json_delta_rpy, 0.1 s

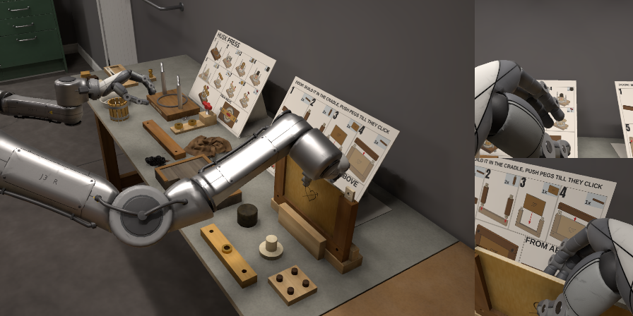R 816 -360 184, 3 48 -88, 99 10 9, 27, tips 15 28 134, 25 71 135, 7 71 135, -11 69 131. L 623 221 216, 69 -48 -54, -72 -35 -60, 24, tips 15 -30 134, 25 -71 135, 6 -71 135, -12 -72 132. Base. Camera 212 -1024 791, 43 73 -53, 86 -51 0

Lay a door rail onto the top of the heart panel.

{"right": {"position": {"x": -0.1, "y": -0.8, "z": 1.7}, "grip": 0.25}, "left": {"grip": 0.24}}
